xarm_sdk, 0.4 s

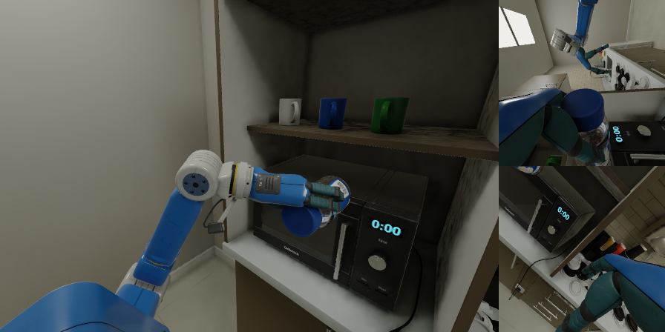R 426 -88 263, 0 0 -100, 100 0 0, 96, tips 15 -12 123, 21 106 124, 4 106 125. L 466 209 353, 84 -22 -50, 0 92 -39, 71, tips 16 -1 125, 22 -87 126, 5 -86 125. Base. Head 42 17. Camera 122 65 543, 70 64 -30, 67 -74 0
right.set_servo_cartesian([426.0, -88.2, 263.3, -179.9, 0.1, 90.0])
right.set_gripper_position(850)
right.move_thumb(15.0, -12.0, 123.1)
right.move_index(21.2, 105.6, 124.3)
right.move_middle(4.0, 106.3, 125.3)
left.set_servo_cartesian([466.1, 209.3, 353.5, -142.1, 50.3, -149.3])
left.set_gripper_position(628)
left.move_thumb(16.2, -0.9, 125.5)
left.move_index(21.7, -87.3, 125.7)
left.move_middle(4.7, -86.4, 125.4)
base.move(0.0, 0.0, 0.0)
head.move(42.4, 17.3)

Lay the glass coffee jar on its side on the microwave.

right.set_servo_cartesian([426.2, -88.6, 263.3, -179.9, 0.1, 90.0])
left.set_servo_cartesian([556.8, 209.2, 353.6, -143.9, 51.5, -150.7])
left.set_gripper_position(491)
left.move_thumb(14.8, -45.0, 120.5)
left.move_index(20.5, -54.4, 120.6)
left.move_middle(4.5, -70.7, 122.2)
base.move(0.0, 0.1, 0.0)
